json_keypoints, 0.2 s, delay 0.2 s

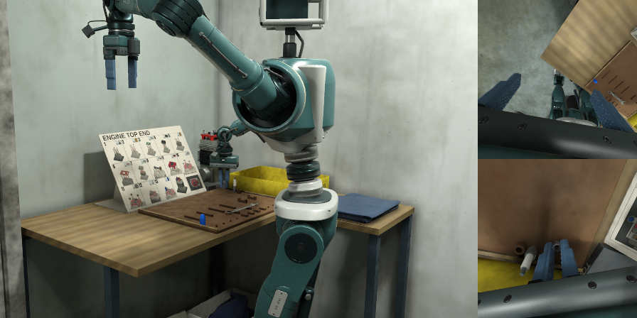R 345 -492 861, 0 -1 -100, 100 3 0, 12. L 430 231 1283, 0 0 -100, 0 -100 0, 110. Base. Camera -165 1453 1330, 22 -96 -18, -97 -23 2
{"right": {"points": [344.8, -491.4, 981.1, 328.7, -492.5, 861.1, 360.5, -491.6, 861.1]}, "left": {"points": [429.6, 230.7, 1402.8, 429.7, 165.6, 1282.8, 429.5, 295.6, 1282.7]}, "base": [0.0, 0.0, 0.000]}

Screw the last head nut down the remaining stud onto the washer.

{"right": {"points": [360.2, -490.9, 1054.2, 349.9, -492.2, 934.3, 369.9, -491.2, 934.2]}, "left": {"points": [429.6, 230.7, 1402.8, 429.7, 165.7, 1282.8, 429.5, 295.7, 1282.7]}, "base": [0.0, -0.1, 0.000]}
